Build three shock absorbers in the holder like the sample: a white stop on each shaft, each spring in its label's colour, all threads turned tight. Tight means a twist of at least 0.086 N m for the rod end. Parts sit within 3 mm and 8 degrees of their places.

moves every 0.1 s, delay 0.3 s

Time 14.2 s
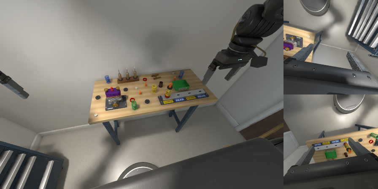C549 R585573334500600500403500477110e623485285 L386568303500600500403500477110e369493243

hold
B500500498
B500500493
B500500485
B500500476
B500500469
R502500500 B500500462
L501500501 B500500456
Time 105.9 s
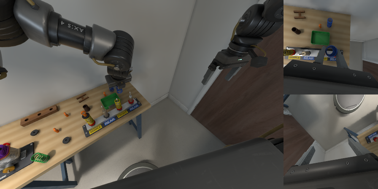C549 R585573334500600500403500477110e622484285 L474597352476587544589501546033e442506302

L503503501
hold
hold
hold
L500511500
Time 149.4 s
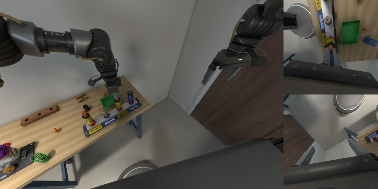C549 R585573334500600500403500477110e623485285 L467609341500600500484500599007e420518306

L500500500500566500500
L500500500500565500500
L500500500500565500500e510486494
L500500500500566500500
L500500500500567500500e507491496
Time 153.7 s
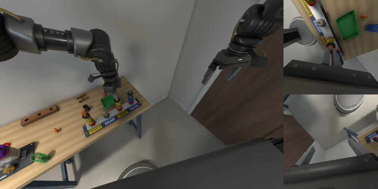C549 R585573334500600500403500477110e622485285 L467609341500600500517500599007e422514305

L500500499500566500500
L500500500500566500500
L499500500500566500500e506493497
L499500500500567500500e501499500
L499500500500567500500
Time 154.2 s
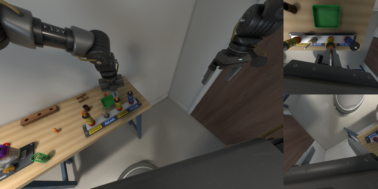C549 R585573334500600500403500477110e622484285 L467609341500600500596500528007e426508303

L500500500500563500522e500501501
L500500500500541500500
L500500500500518500500
L499500500
L500500500500495500500
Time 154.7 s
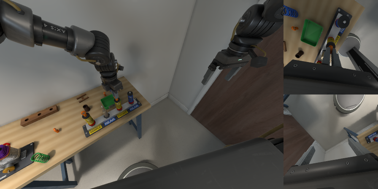C549 R585573334500600500403500477110e623485285 L467609341500600500568500426009e428506302

L500500500500474500500
L500500500500451500500
L499500499500438500500
L499500499500435500500
L500500500500434500500
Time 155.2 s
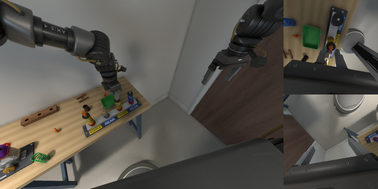C549 R585573334500600500403500477110e622485285 L467609341500600500565500424029e427507302

L500500500500434500500e494513505
L500500500499434500500
L500500500499434500500
L500500500500434500500
L500500500500434501500e497511503
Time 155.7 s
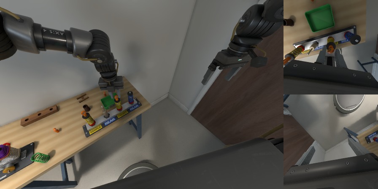C549 R585573334500600500403500477110e623485285 L467609341500600500598500522029e422514305

L500500499500434500500e500501500
L500500499500434500500
L500499499500435500500e500499500
L500500500499438500471e501501501
L500500501500459500500
